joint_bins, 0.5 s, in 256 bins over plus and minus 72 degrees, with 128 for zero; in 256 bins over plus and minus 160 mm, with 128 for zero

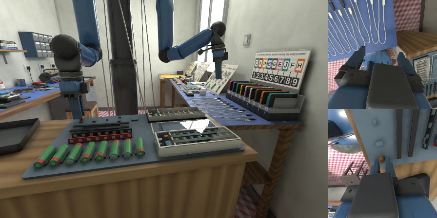R joints 19 -13 111 0 -98 -90, 338 -305 903, 0 0 -100, 95 -32 0, 19. L joints 26 -6 123 0 -109 15, 379 360 1008, 13 6 -99, 65 -76 4, 94. Torso joints 816. Base. Camera 926 -296 1102, -81 48 -33, 51 86 1

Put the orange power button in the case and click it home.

128 128 128 128 128 128 0 128 128 128 128 128 128 255 128 128 128 128
